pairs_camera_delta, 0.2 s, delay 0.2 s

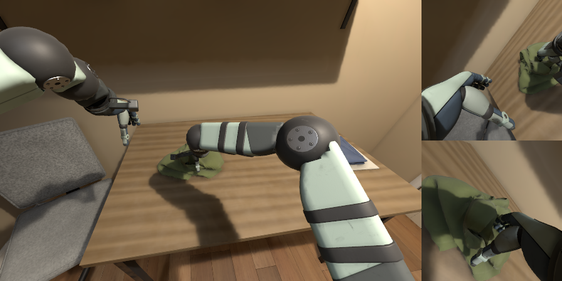R -53 86 642, -1 79 62, -8 -62 78, 74, tips 13 -5 105, 18 81 105, 3 83 105, -10 82 102. L -229 -26 451, 0 79 62, 8 61 -79, 81, tips 13 10 103, 18 -89 104, 3 -89 105, -11 -90 102. Base. Head -5 38. Camera 1294, 0 -79 -62

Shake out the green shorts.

R: position x=+0 y=+0 z=+0 rotation rx=-0.1 ry=+0.0 rz=+0.0 grip=-11 thumb thumb_x=+0 thumb_y=+3 thumb_z=+0 index index_x=+0 index_y=-10 index_z=+0 middle middle_x=+0 middle_y=-8 middle_z=+0 ring ring_x=+0 ring_y=-8 ring_z=+0 | L: position x=+0 y=+0 z=+0 rotation rx=+0.1 ry=+0.0 rz=+0.0 | base forward=+0 left=+0 turn_left=+0.0
